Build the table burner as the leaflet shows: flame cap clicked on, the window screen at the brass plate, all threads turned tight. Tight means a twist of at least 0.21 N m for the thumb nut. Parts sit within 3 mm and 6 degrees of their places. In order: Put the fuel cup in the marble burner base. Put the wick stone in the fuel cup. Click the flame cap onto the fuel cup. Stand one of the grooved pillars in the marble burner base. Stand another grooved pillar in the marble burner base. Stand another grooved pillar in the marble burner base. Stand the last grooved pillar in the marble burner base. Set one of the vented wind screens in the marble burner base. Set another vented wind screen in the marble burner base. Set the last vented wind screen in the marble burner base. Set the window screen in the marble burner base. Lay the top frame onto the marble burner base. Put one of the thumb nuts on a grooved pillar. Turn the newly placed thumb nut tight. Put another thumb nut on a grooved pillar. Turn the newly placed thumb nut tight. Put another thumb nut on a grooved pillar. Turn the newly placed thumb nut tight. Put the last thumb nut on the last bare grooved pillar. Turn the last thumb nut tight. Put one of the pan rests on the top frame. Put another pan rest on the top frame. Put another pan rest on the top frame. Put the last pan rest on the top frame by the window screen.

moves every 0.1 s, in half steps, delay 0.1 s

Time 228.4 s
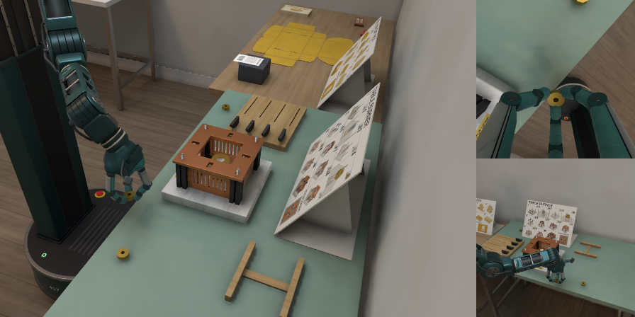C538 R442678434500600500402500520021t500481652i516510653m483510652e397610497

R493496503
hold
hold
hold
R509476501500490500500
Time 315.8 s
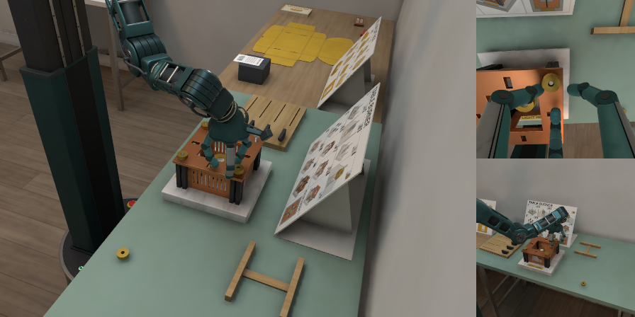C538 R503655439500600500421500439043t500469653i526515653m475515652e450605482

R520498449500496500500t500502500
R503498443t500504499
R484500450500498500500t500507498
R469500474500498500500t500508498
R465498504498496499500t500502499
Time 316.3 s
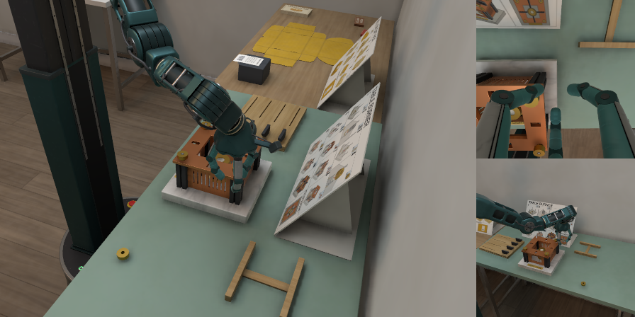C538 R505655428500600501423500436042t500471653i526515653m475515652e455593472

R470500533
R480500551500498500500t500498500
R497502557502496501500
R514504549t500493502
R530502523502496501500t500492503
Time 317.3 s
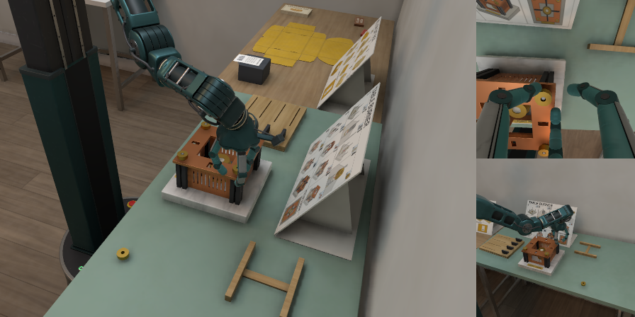C538 R508655432500600500427500432046t500466654i526515653m475515652e456596474

R471500475500496500500t500507498
R466500502t500503499
R468500532497498501500t500499500
R477500549499496502500
R492502554
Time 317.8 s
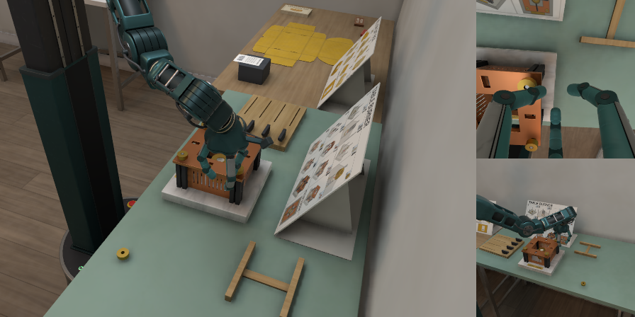C538 R501654430500600499428500430039t500476651i526515653m475515652e453597473

R510504549502496501500t500493503
R528502527500496500500t500492503
R539500498500496500500t500497501
R535500470
R526500450500498500500t500502499
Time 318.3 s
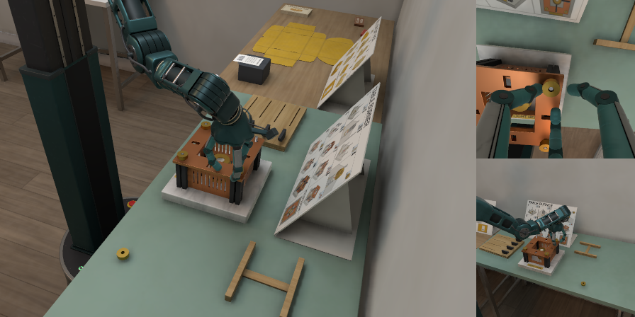C538 R506655437500600500431500428044t500468653i526515653m475515652e453601478

R509500444500498500500
R491500450500498500500t500507498
R476500471498496499500t500508498
R465498499t500504499
R466500528500496500500t500500501
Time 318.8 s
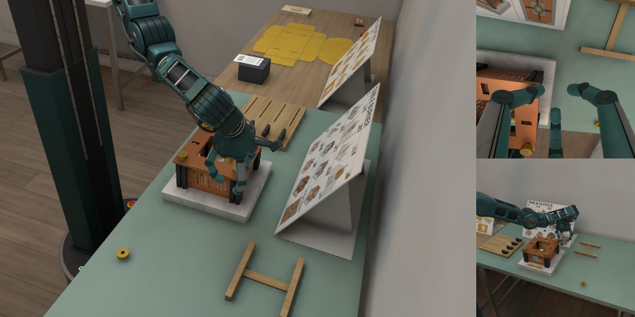C538 R505655427500600500433500426041t500472652i526515653m475515652e457588468

R472500549
R487502555502496501500t500496501
R507504549t500493502
R525502527500496500500t500492502
R537502502t500497501
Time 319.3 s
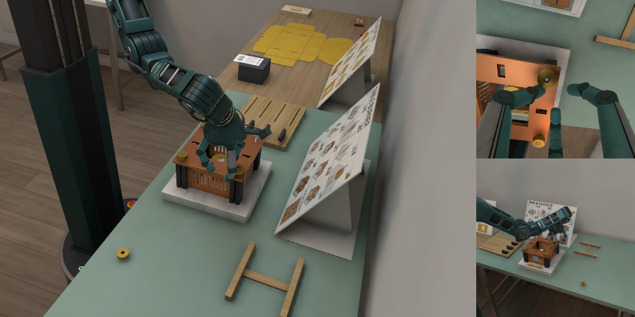C538 R501655437500600500435500424042t500471652i526515653m475515652e452601478

R529500487t500501500
hold
R503498495t500503499
R499500497500500500500t500504499
Rt500504498
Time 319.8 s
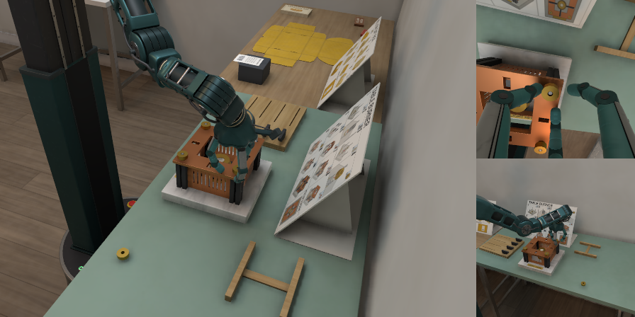C538 R506655437500600500436500423044t500468653i526515653m475515652e455598476

Rt500505498
hold
R504498482t500505499
R515498457t500506499
R509498444t500507498
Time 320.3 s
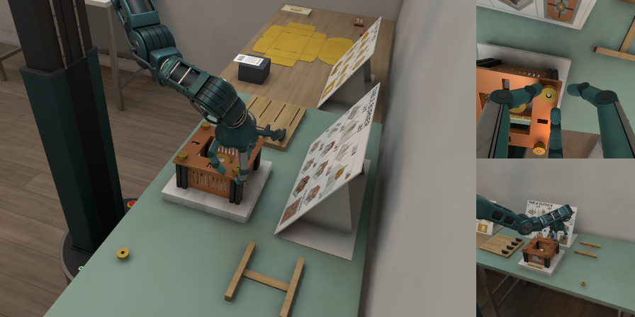C538 R508655435500600501436501423045t500467653i526515653m475515652e456596475

R491500447
R474500470t500508497
R463498498t500501500
R463500529t500497501
R469500549
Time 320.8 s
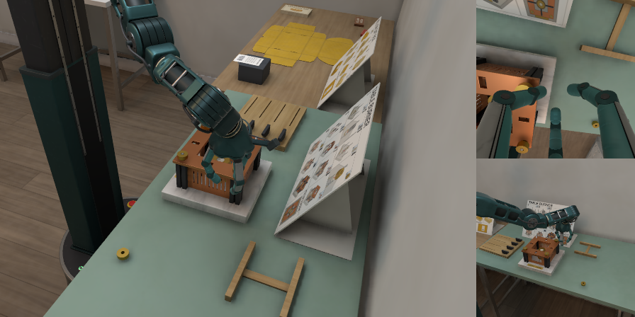C538 R503655427500600500436500423040t500474651i526515653m475515652e457589468

R488500554t500496501
R507504549t500494502
R524504526t500493503
R536502499t500497501
R536500473t500499500
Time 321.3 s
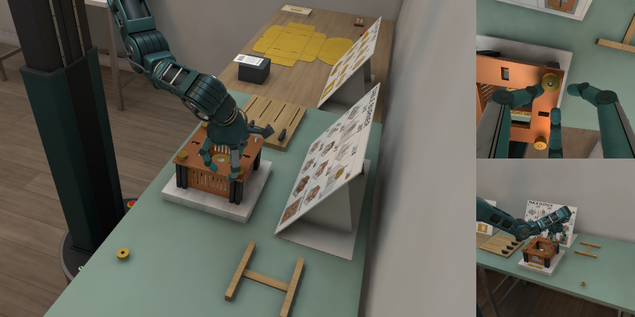C538 R503655438500600500436500423043t500470653i526515653m475515652e453601478

R531498453t500502499
R516498444498500499500
R495498447t500508498
R474500470t500508498
R463500498t500502500
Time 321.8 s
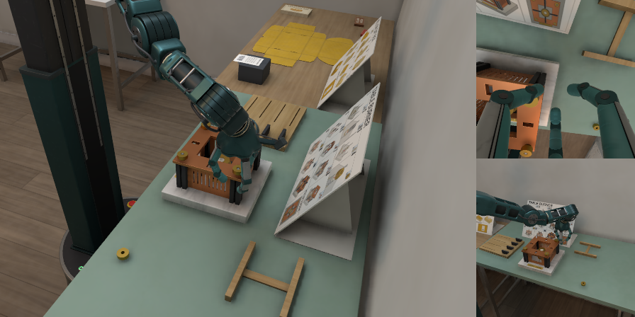C538 R507655427500600500436500423042t500471652i526515653m475515652e459585467

R463500529t500499500
R470498548
R487502555
R506504551t500494502
R524502529t500493503
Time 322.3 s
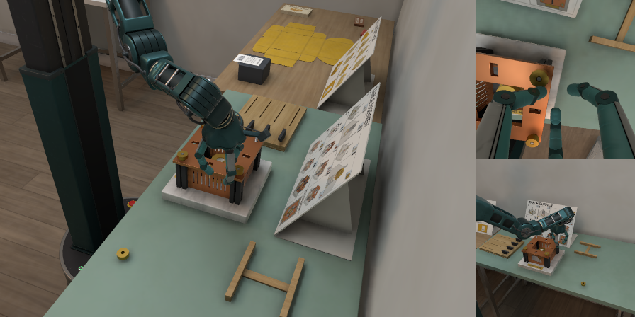C538 R500655435501600500436500423040t500474651i526515653m475515652e452599475

R537502502t500497501
R536500473t500501500
R530500452
R514498443
R494498449t500507498
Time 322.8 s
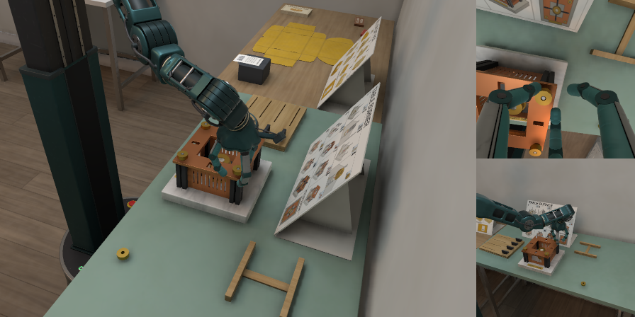C538 R509655432500600500436500423046t500465654i526515653m475515652e458592472

R476500471t500508498
R463500498t500503499
R464498527t500499500
R470498548
R485502554
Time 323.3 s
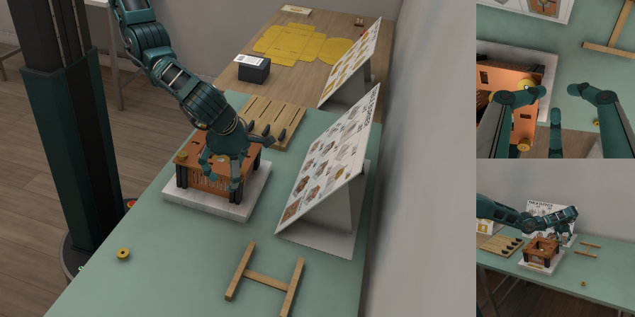C538 R502655428501600500436500423040t500474651i526515653m475515652e455593470

R506504551t500494502
R524502529t500493503
R537502502t500498501
R536500473
R530500452t500502499
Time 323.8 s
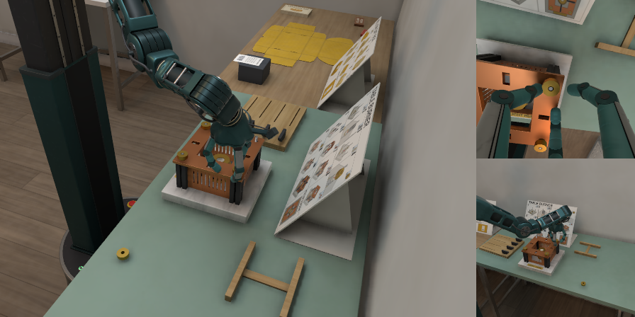C538 R505655437500600500436500423044t500468653i526515653m475515652e454599477

R514498443
R494498449t500508498
R476500471t500508498
R463500498t500503499
R464500527t500499500
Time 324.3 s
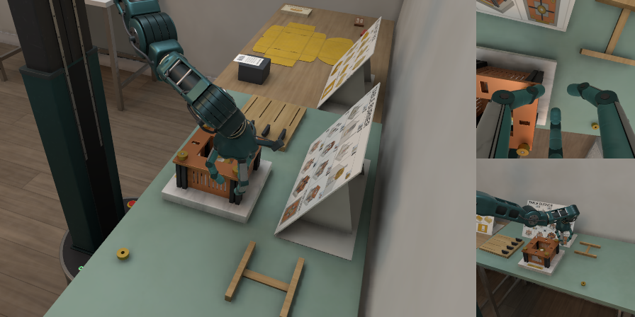C538 R505655426500600500436500423041t500472652i526515653m475515652e459586467

R470498548
R484500556
R506502551t500494502
R525502527t500494502
R536502499t500499501
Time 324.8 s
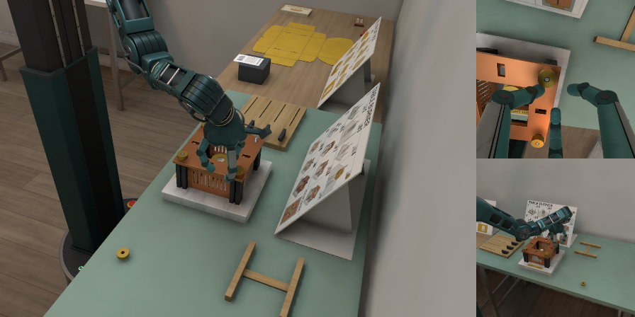C538 R501655437500600500436500423042t500471652i526515653m475515652e452601477

R529500487
R515498491
Rt500503499
Rt500504499
Rt500505498
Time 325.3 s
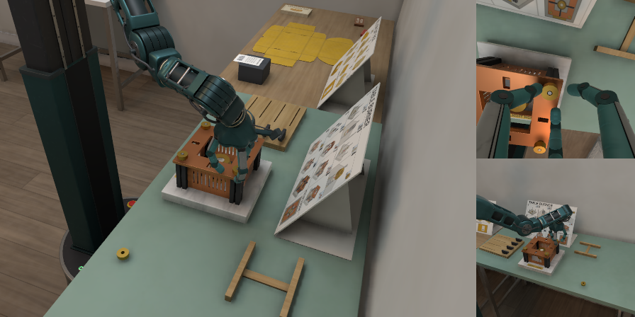C538 R506655436500600500436500423044t500468653i526515653m475515652e456597476

R506500483
R515500457t500505498
R510498445t500506498
R493500446t500510498
R474502470t500508498
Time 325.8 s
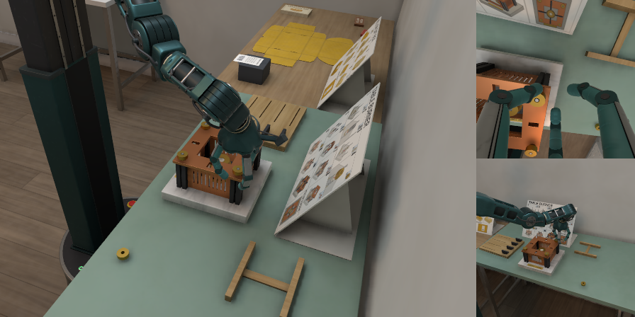C538 R509655431500600500436500423044t500467653i526515653m475515652e459588470

R463498498t500502500
R463498529t500497501
R469498549
R488502554t500496501
R507504549t500495501
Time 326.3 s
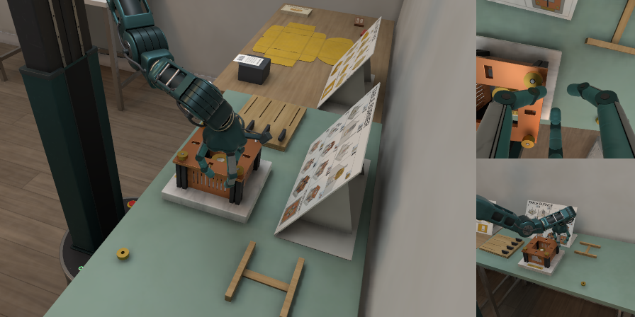C538 R500655433501600499436500423039t500475651i526515653m475515652e453596473

R522502530t500495501
R532502513
R532502501t500500501
R532500498t500501500
R522500499
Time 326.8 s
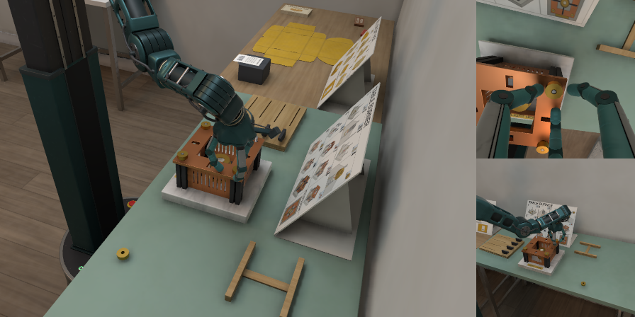C538 R507655438500600500436500423043t500470653i526515653m475515652e455599477

R514498500
hold
R503500499
Ri499500500
Rt500505500i495497500m504498500
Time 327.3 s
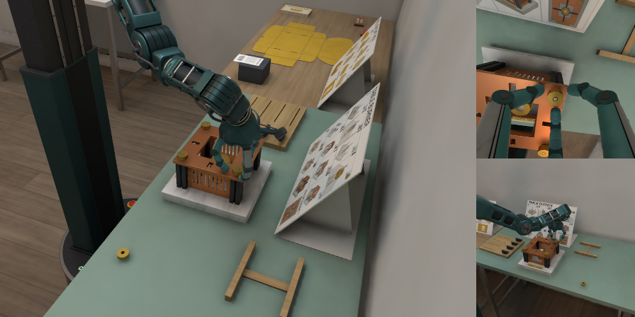C538 R509655438500600500436500423042t500471652i526515653m475515652e457597476

hold
Rt500505500i495497500
Rt500505500i495497500m504498500
Rt500505500i495497500m504498500
Rt500505500i495497500m504498500
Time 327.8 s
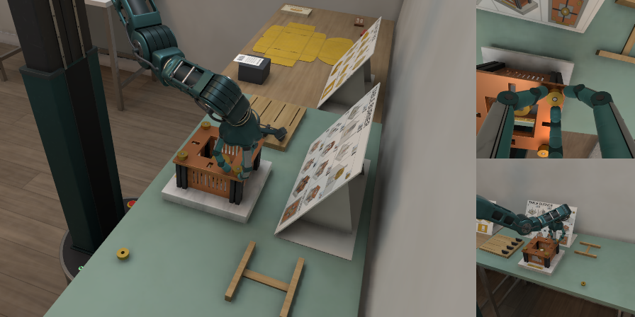C538 R509655438500600500436500423029t500478652i520511653m479512652e457597476

Rt500500499i495497500m504498500
Rt500499499i499499499m504498500
Rt500499500m504498500
Rt500507498i491495496m507496497
Rt500517493i479488488m518490489
Rt500520490i474485484m522487485
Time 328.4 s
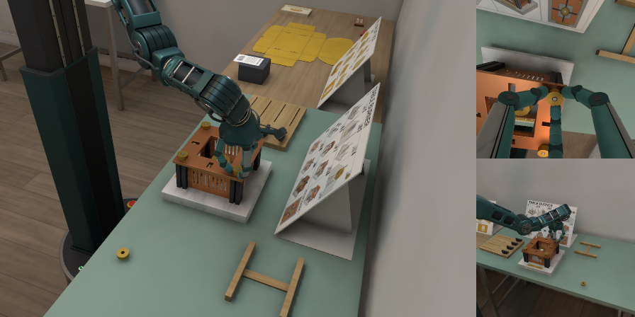C538 R509655438500600500436500423024t500478652i517510653m483510653e457597476

hold
Rt500518491i476486485
hold
hold
R499498502500524500500i476487485
R499498502500548500500
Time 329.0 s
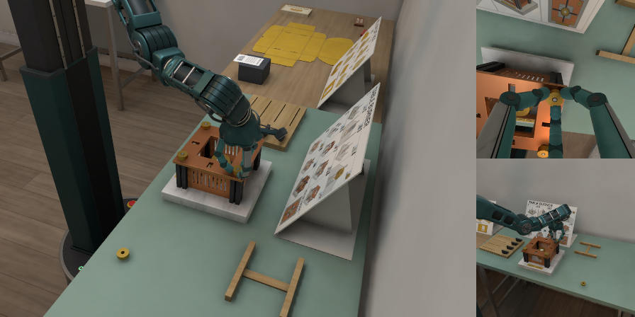C538 R509655438500600500435500424020t500481652i515509652m484509652e457597476

R499498502500558500500t500519491i475486484m524487485
R499498502500560500500t500521489i472485481m526485482
R499498502500560500500t500524487i469483478m529484479
R501498503500558500500t500525486i468483476m530483478
R501498503500558500500i469483477
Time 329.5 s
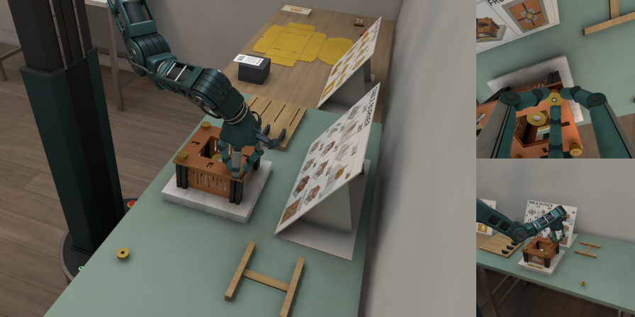C538 R509655438500600500405500468020t500480652i514508652m484509652e452605483

R501498503498558499500i469483477
R502498501498560499500
R503498502500556500500
R504498500500536500500i470484478
hold
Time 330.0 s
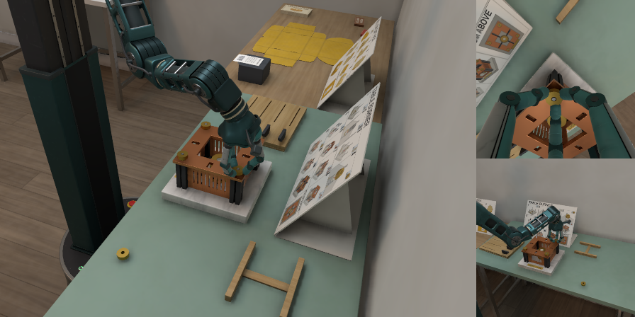C538 R509655438500600500402500517019t500479652i514508652m485509651e449610490

hold
hold
R506498499498518499500
R503498499498536499500i470484478m528483479
R504498498500542500500
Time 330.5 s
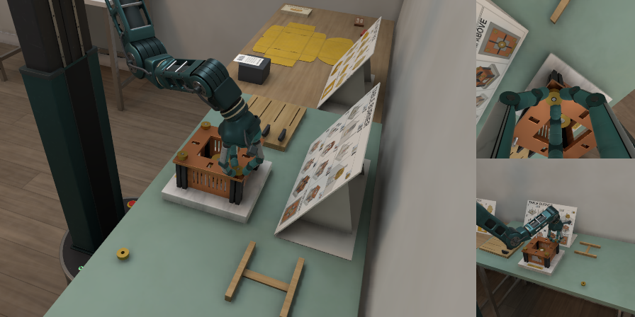C538 R509655438500600500404500527019t500479652i514508652m485509651e449611491

R506498499500540500500
R504498498500526500500
Rt500527485i470484478m527483480
Ri470484478m527483480
Ri471484478m527483480
R500500500500500500500i471484478m527483480
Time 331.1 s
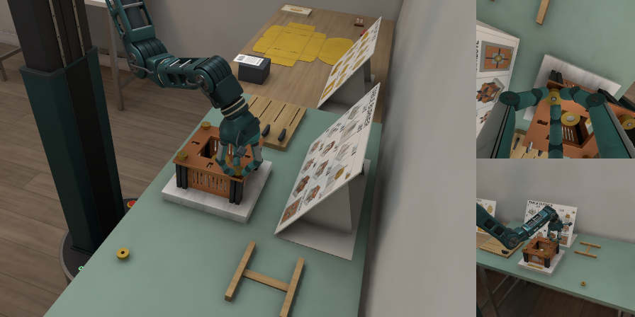C538 R509655438500600501412500547019t500479652i514508652m485509651e449612493

Ri471484478m527482480
Ri471484478m527483480
Ri471484478m526482480
Rt500524487i474486482m523485483
Rt500510496i488494494m510493495
Rt500499500i500500501m500500501
Rt500499500i501501500m499501500
R503502499t500499500i501501500m499501500
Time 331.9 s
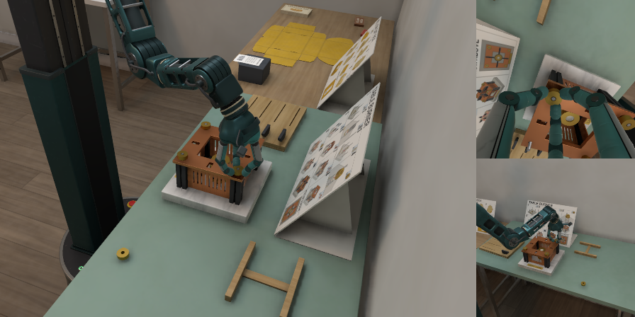C538 R509655438500600501411500546021t500477653i514508652m485509652e449612493

Rt500499499i502501499m498501499
Rt500496499i504502499m496502499
Rt500496500i507504500m495503500
Rt500498500m495503500
Rm497502501
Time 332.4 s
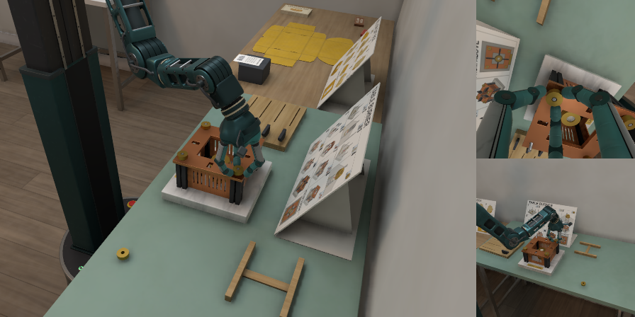C538 R509656438500600501412500547031t500473652i519511652m480511652e449612493

R498498499t500499500i503502500m497502500
R496482500500502500500t500498500i503502500m497502500
R490462496
R463466480500506500500
R432488458500514500500
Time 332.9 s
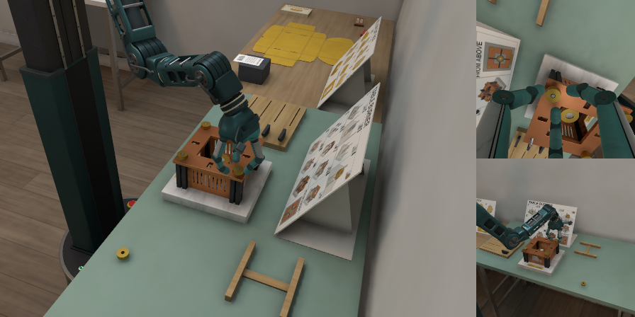C538 R508652438500600500412500548040t500471652i525514652m475514652e449612493

R414514445500520500500
R409528441500524500500
R407536442501528503500
R409536441499530502500
R411534442499530502500
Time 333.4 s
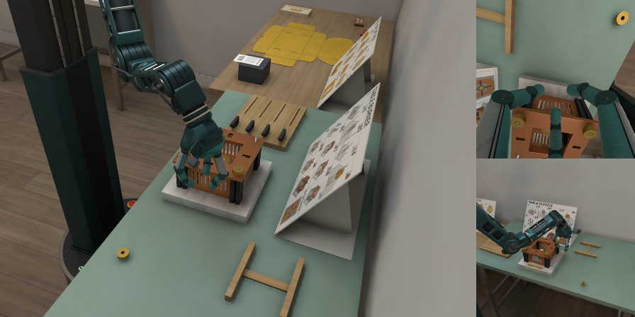C538 R486655424500600501423500564042t500471652i525515652m475515652e440614490

R409536441500532500500
R409536441500530500500
R409536441499530502500
R409534441497528501500
R411536442497524501500
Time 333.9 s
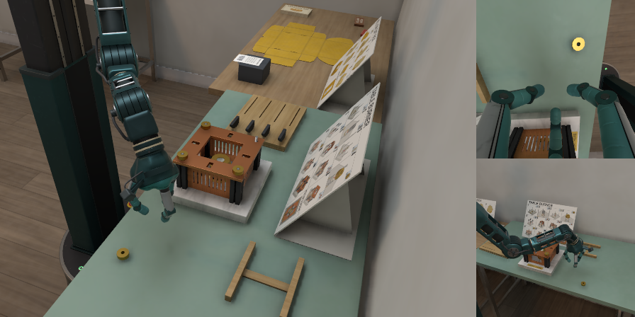C538 R462665408500600501444499583042t500471652i525515652m474515652e432613485

R426542452499518502500
R445550463499514502500
R468548480
R490538494497502501500
R500520500
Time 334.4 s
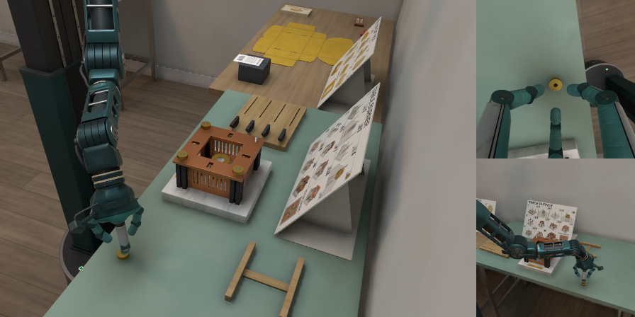C538 R445676397500600501457499590042t500471652i525515652m474515652e426609477

R502508501
hold
hold
R502508501
R502516501
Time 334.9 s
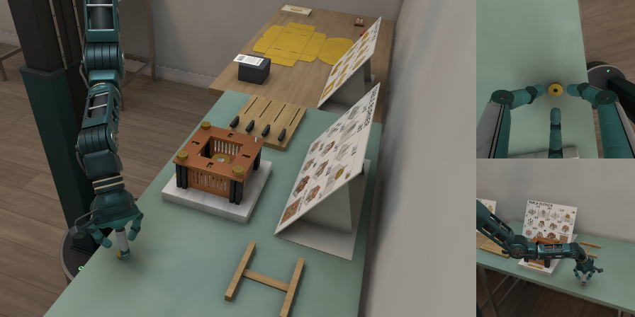C538 R445679397500600500458500591042t500471652i525515652m474515652e426608477

R501522498
R501524498
R501524498
R500518500
R500510500
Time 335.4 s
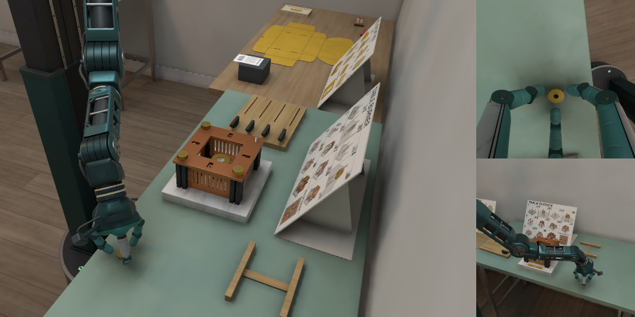C538 R445685396500600500457500591042t500471652i525515652m474515652e427607474

hold
hold
Rt500502500i498499500m501499500
Rt500504500i496498500m503498500
hold
Rt500504500i496498500m503498500
